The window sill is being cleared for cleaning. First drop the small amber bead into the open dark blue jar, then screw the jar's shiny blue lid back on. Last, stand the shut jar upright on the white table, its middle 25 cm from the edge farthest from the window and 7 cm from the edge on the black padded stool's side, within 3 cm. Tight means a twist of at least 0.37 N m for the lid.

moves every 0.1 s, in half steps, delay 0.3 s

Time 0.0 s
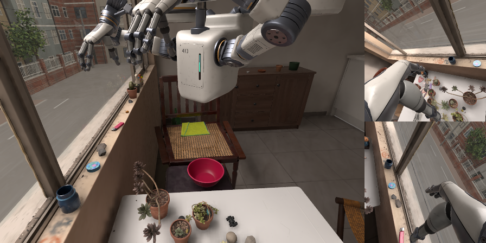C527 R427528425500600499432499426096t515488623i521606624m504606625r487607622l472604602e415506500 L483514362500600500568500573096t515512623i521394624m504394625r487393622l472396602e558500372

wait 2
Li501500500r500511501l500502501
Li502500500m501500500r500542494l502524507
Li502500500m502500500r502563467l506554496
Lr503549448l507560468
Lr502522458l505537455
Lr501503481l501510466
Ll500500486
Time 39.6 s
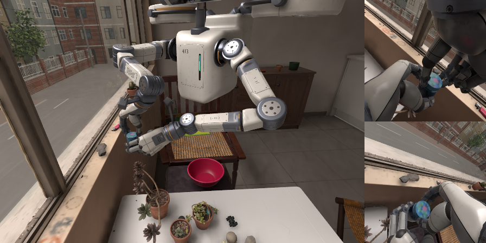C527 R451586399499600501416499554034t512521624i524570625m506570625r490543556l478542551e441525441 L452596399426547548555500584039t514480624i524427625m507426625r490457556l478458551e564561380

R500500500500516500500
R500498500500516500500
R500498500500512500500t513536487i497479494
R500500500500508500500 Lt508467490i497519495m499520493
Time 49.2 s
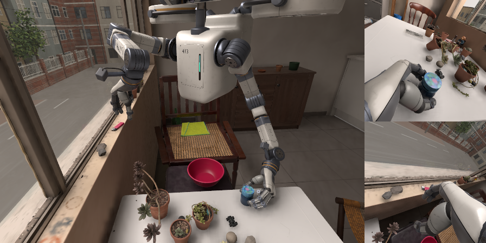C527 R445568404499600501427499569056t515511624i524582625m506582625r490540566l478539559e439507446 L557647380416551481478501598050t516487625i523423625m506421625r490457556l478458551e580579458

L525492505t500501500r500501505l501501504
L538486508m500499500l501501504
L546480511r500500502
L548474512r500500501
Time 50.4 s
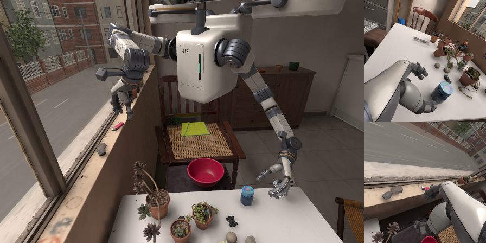C527 R445568404499600501427499569056t515511624i524582625m506582625r490540566l478539559e439507446 L575637384416551481479501598062t515491625i523415625m506415625r490460566l479461560e589571461

hold
hold
hold
hold
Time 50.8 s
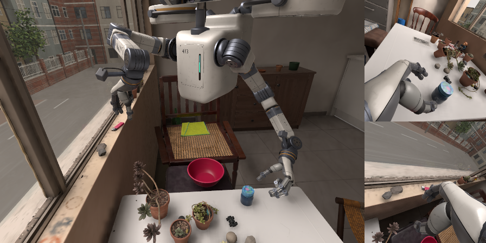C527 R445568404499600501427499569056t515511624i524582625m506582625r490540566l478539559e439507446 L575637384416551481479501598062t515491625i523415625m506415625r490460566l479461560e590571461

hold
hold
hold
hold
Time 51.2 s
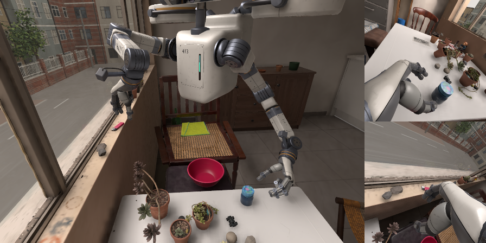C527 R445568404499600501427499569056t515511624i524582625m506582625r490540566l478539559e439507446 L575637384416551481479501598062t515491625i523415625m506415625r490460566l479461560e590571461

hold
hold
hold
hold
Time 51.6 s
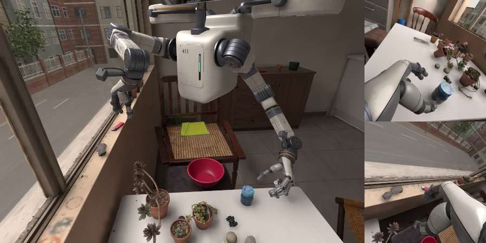C527 R445568404499600501427499569056t515511624i524582625m506582625r490540566l478539559e439507446 L575637384416551481479501598062t515491625i523415625m506415625r490460566l479461560e590571461

done
